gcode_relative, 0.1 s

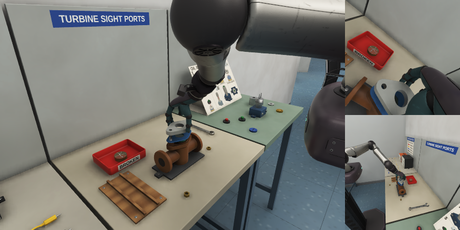R 540 -5 161, 0 0 -100, 100 -7 0, 65, tips 15 8 125, 24 88 125, 7 88 125, -10 43 56, -22 41 51. Base. Camera 121 543 505, 58 -71 -40, -78 -63 -1

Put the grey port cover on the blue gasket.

G91 G1 X0.0 Y0.0 Z0.0 A0.0 B0.0 C0.0 S50.3
